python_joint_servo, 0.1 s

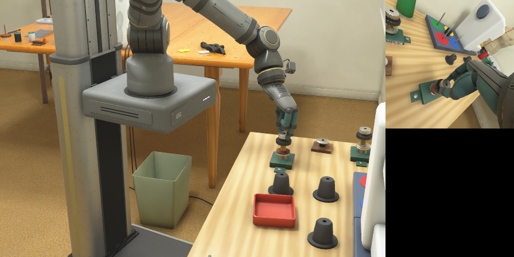R joints 65 42 69 122 83 -53 -77, 487 -86 78, -1 0 -100, 76 -65 -1, 12, tips 14 22 104, 13 55 105, 5 38 53. Torso joints 488. Base. Camera 842 -1146 544, -45 80 -38, 87 49 0
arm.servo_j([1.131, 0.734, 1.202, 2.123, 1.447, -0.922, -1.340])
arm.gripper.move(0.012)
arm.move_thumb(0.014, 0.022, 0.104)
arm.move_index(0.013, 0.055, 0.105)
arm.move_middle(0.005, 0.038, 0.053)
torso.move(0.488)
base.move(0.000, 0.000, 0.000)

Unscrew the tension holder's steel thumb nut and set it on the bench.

arm.servo_j([1.362, 0.752, 1.259, 2.173, 1.431, -0.523, -1.917])
arm.gripper.move(0.000)
arm.move_thumb(0.015, 0.039, 0.099)
arm.move_index(0.015, 0.040, 0.100)
